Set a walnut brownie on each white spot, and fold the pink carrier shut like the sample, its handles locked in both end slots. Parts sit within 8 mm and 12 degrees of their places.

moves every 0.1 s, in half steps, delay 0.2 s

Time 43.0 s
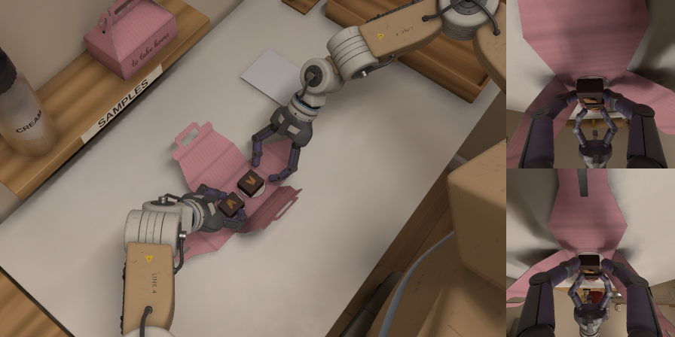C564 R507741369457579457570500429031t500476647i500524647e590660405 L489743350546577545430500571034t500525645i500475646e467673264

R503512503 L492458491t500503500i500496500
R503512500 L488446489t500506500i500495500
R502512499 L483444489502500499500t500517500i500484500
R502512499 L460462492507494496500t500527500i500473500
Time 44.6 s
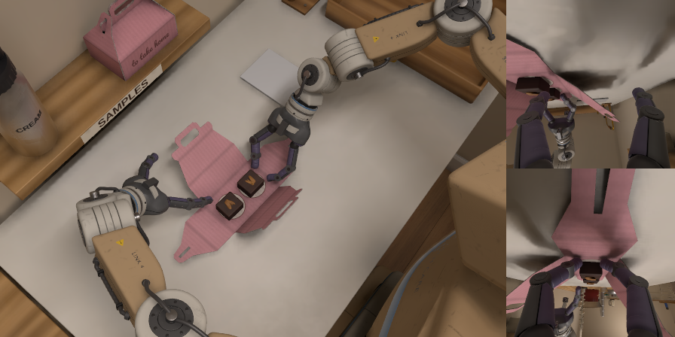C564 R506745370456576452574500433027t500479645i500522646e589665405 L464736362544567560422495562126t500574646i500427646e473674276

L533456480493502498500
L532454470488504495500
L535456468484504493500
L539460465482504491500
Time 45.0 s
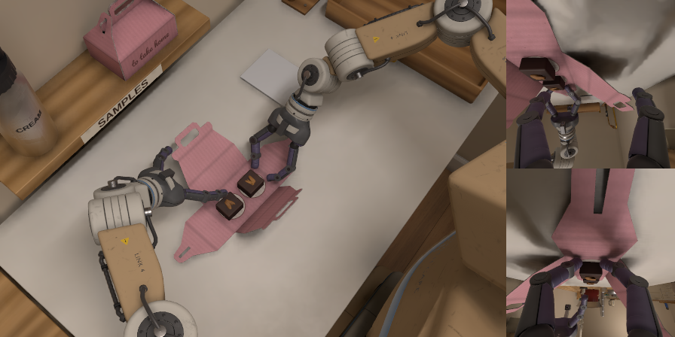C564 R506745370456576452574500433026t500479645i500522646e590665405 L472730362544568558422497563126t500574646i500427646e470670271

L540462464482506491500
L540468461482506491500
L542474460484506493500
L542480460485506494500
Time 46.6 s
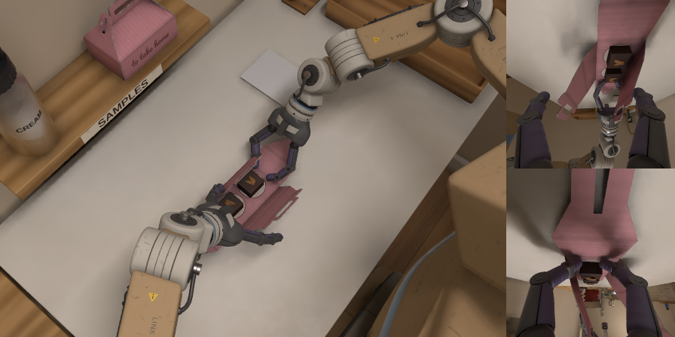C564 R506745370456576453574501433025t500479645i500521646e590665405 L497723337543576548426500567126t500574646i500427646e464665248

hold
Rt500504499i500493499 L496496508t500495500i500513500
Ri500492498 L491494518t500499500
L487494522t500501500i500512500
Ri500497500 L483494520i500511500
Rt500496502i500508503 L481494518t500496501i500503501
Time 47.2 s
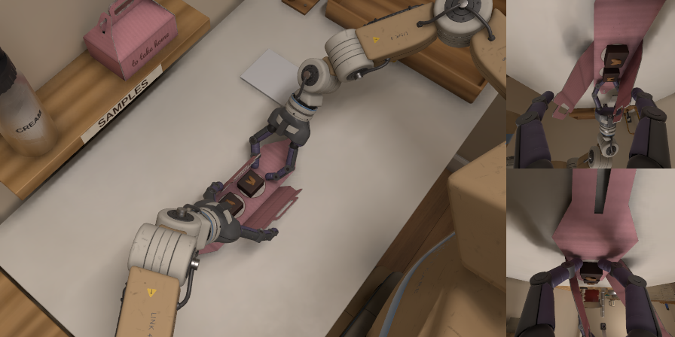C564 R506745371456576453574501433020t500480645i500517645e589665405 L496723339543576548426500567118t500571646i500437647e464665250

Ri500508503 L481494518t500488502i500510501
R506508495504500492500t500495502i500508502 L486494514t500482503i500518501
Rt500495502i500508502 L492496506t500484502i500521500
Rt500495502i500508502 Lt500486500i500518499
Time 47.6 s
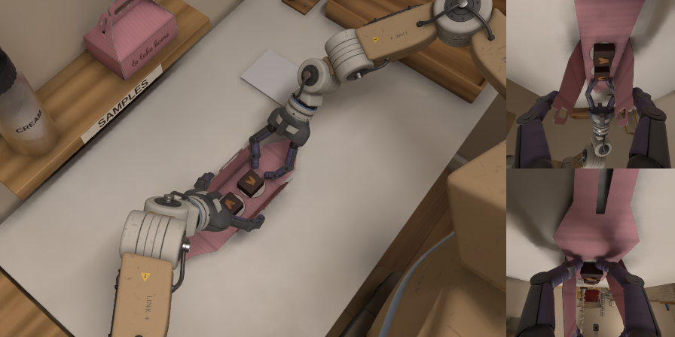C564 R506745371456576453574501433019t500480645i500516645e590665405 L492722344544576548426500567108t500569647i500444647e465664254

Ri500509502 Lt500486498i500516497
R502498499500500500500t500494502i500509502 Lt500485497i500514496
Ri500509502 Lt500485497i500514496
Rt500495502i500507502 Lt500486497i500513497
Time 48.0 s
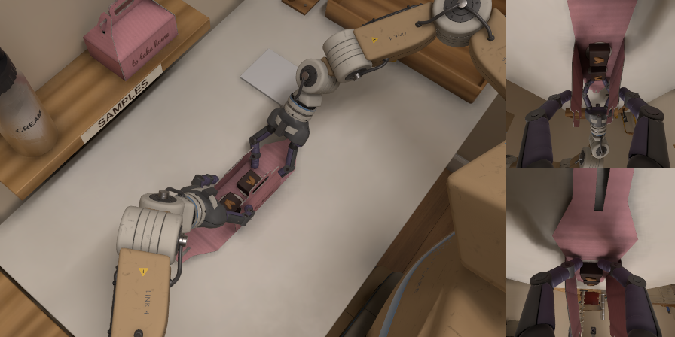C564 R506744370457578454574501433023t500479645i500519646e588664404 L491722345543576548426500567067t500550648i500466647e465664255

Rt500497501 Lt500485497i500514497
Lt500487498i500513498
Rt500498500i500503501 Lt500490499i500510499
Lt500495500i500504501
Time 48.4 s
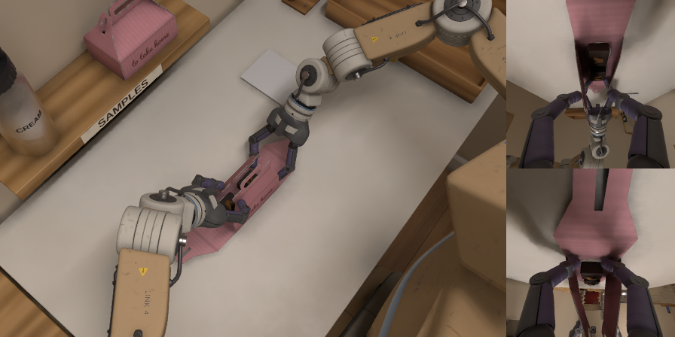C564 R506744370457578454574501433032t500476647i500524647e589664404 L491722345543576548426500567035t500533645i500481643e465664255

Rt500499500i500502501 Lt500500501i500497503
Lt500500501i500497502
Rt500499500i500501501 Li500499502
Li500499501
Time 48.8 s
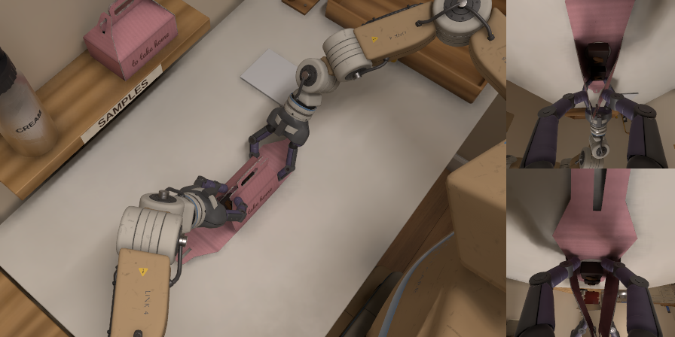C564 R506744370457578454574501433032t500476647i500524647e589664404 L491722345543576548426500567021t500525644i500488644e465664255

Rt500500499
Ri500500501
R502502499 L500498500t500503501i500495501
R502504499504500502500 L497496503t500515502i500480503
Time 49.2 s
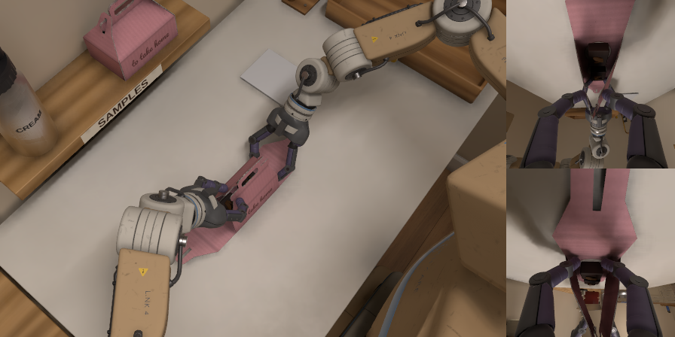C564 R506744370457578454574500433031t500476646i500524647e589664404 L491722345543576548426500567024t500526645i500485645e465664255

R503506497t500500501i500499500 L495496504t500526501i500465502
R502510499506502500500 L494496505t500526500i500465500
Rt500501500i500499500 L494496505500498500500
R503510500 L494496505
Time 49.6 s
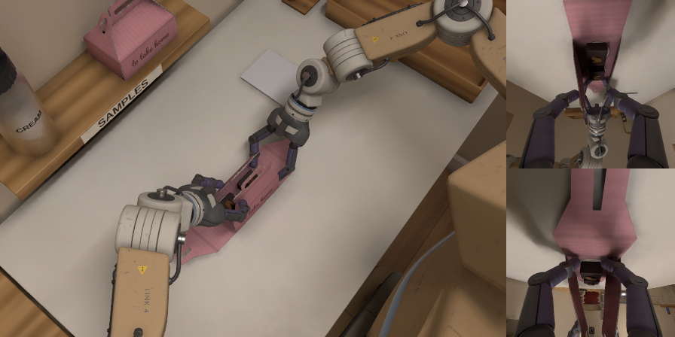C564 R506744370457578455574502433031t500476646i500523647e589663404 L490721345543576548426500567053t500539647i500469648e465663256

Ri500498501 L493496504
L493496504
Ri500498501
L500496500
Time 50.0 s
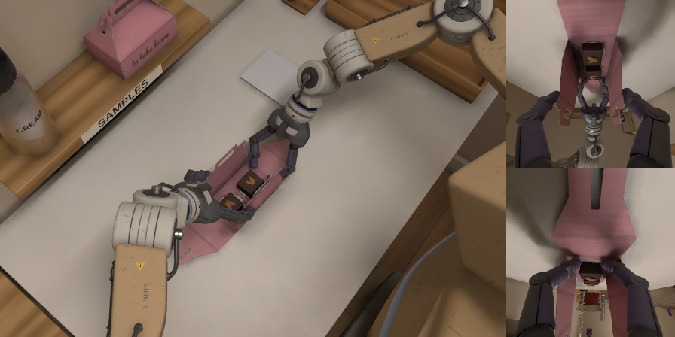C564 R506744370457578456574502432030t500477646i500523646e589663404 L488721347543576548425500566094t500556646i500445647e466663257

hold
Ri500497501
R501508502504502499500
R501508502507502496500
R499508498516500491500
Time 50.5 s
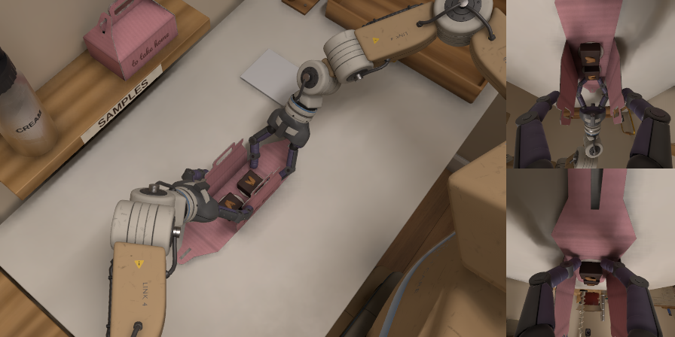C564 R506744370457578455574502432029t500477646i500523646e589663404 L487721347543576548425500566094t500556646i500445647e466663258

R497508497526502484500
R496508495532502479500i500496501
R496508495533502477500
R497508497526502484500
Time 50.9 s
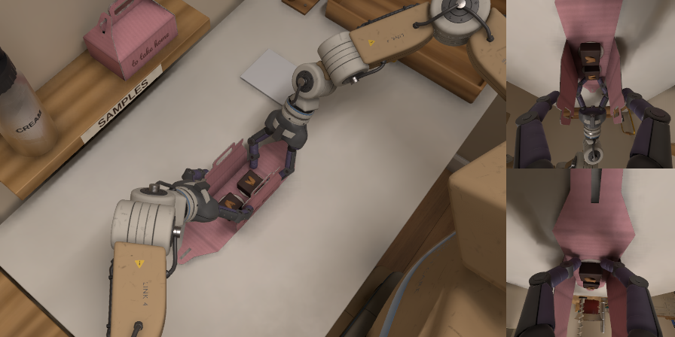C564 R506744370463585463574503432029t500477646i500523646e584659400 L487721347543576548425500566094t500556646i500445647e466663258

R500510500513502494500
hold
Li500502500
Lt500497500i500501500
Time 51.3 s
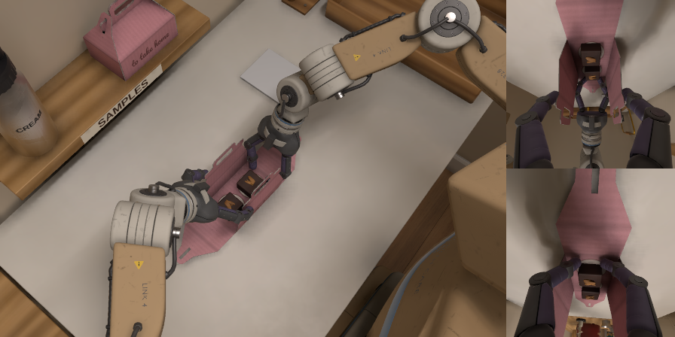C564 R506744369473594477574505433029t500477646i500522646e576654391 L487721347543576548425500566096t500556646i500444647e466663258

R501510502502502499500 L503498503t500493500
R500508503499502496500 L502498506t500497500
R500506503t500501500 L501498504t500497500i500510501
Lt500493501i500519501
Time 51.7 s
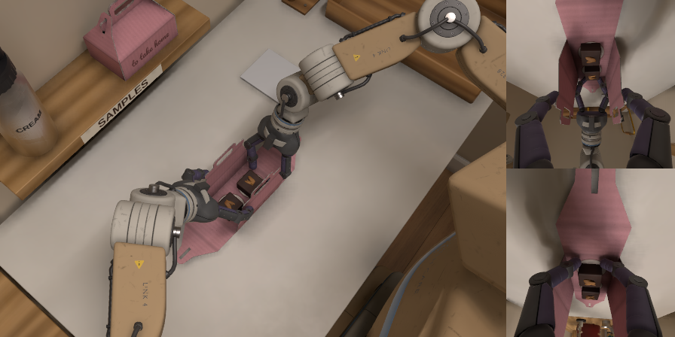C564 R506744369474594477574504433028t500477646i500522647e576654391 L487721347543576548425500566094t500554646i500444646e466663258

Ri500496501 L503496500t500487500i500523500
R501506502501500502500
Rt500499501 Lt500486498i500516498
Ri500497500 Lt500486498i500514497
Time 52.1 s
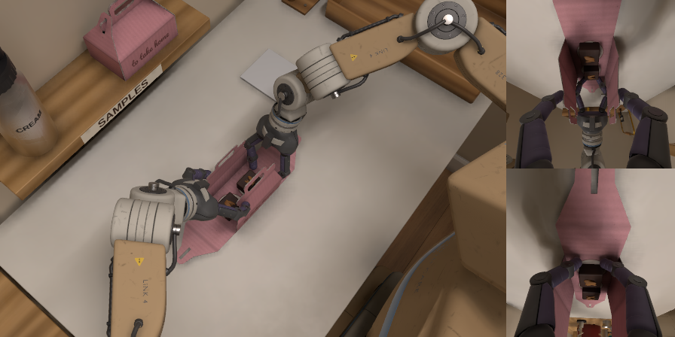C564 R505744369475594476574502432027t500479646i500522647e575654390 L487721348543576548425500566074t500547647i500456647e466663259

Rt500498501 Lt500482497i500517496
Lt500483497i500517496
Rt500497500i500498499 Lt500486497i500516497
Ri500499499 Lt500489498i500513498
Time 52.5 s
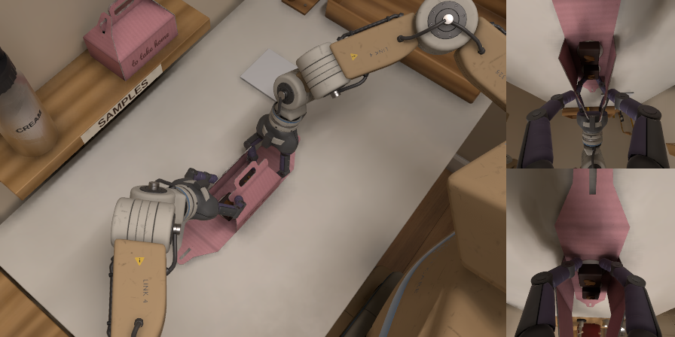C564 R505744369475594475574502433025t500479646i500521647e575654391 L487721348543576548425500566043t500531645i500472645e466663259

Lt500492499i500509499
Ri500502500 Lt500496501i500502501
Rt500497500i500503501 Lt500498501
Lt500497500
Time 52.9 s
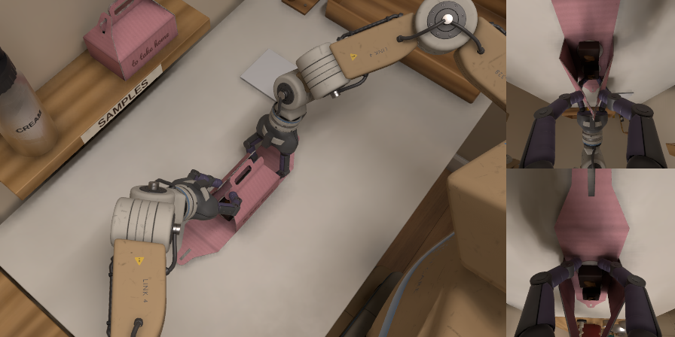C564 R505744370475594475574502432024t500478646i500518646e575654391 L487721348543576548425500566020t500520643i500483644e466663259

Ri500504502 Lt500496499i500504499
Ri500505502 Lt500494499i500507499
Rt500497501 Lt500493498i500509498
Ri500506502 Lt500492497i500510497
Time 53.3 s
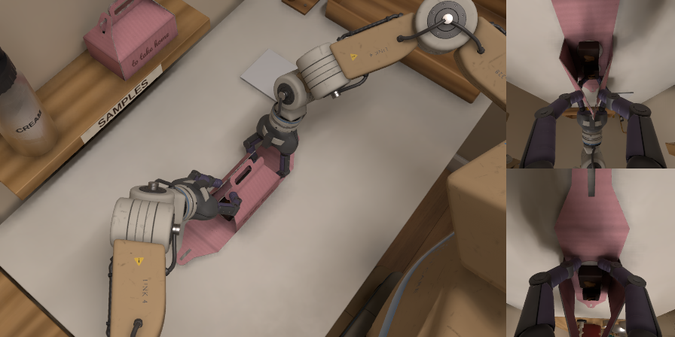C564 R505744370475594476574502432024t500478646i500518646e575654391 L487720348543576548425500566021t500519645i500482645e466662258

Ri500507502 Lt500491497i500511496
Lt500496499i500504499
Ri500508502 L503500500t500499500i500501500
Ri500509503 L503500500
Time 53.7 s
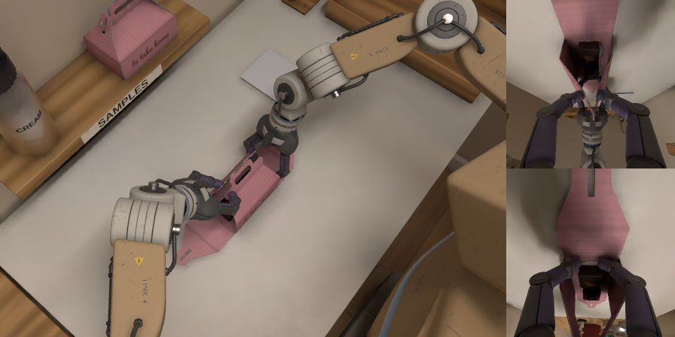C564 R505744370475594476574502432025t500478646i500519646e575654391 L487721348543576548425500566017t500517644i500484645e466662259

L503502500t500498499i500503499
Ri500510503 L503506500t500496499i500505499
L503508500498498501500t500495498i500507498
Ri500511503 L504508499t500494498i500509497
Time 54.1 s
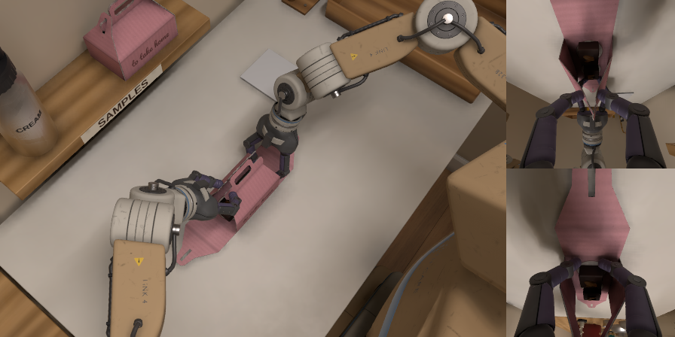C564 R505744370475594476574502432025t500477646i500519646e575654391 L487721348543576548425500566018t500518645i500483645e466663259

L504508499t500493498i500510497
Ri500512503 L503506500500500500500t500493498i500510497
Lt500494498
Ri500513503 L502502499t500492498i500511497
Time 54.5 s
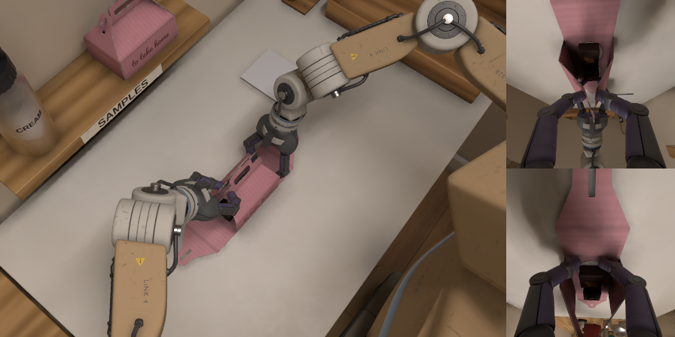C564 R505744370475594476574502432026t500477646i500519646e575654391 L487722348542577548425500566011t500515644i500487644e466663259

hold
Ri500513503 Lt500492497
Ri500514503 Lt500491497i500510497
hold
